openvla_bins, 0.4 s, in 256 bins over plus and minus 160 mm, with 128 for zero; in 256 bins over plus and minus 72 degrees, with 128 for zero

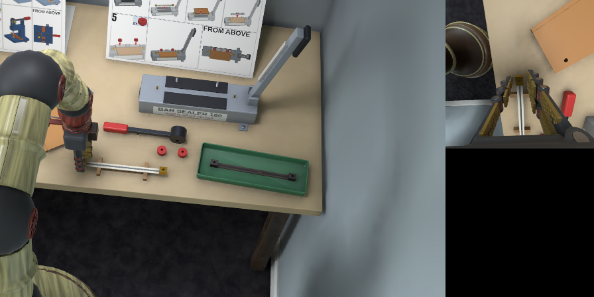R -360 27 1825, -10 50 86, 6 -86 50, 31. Camera 1665, 11 -49 -86

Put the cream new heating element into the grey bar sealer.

128 128 128 128 128 128 16
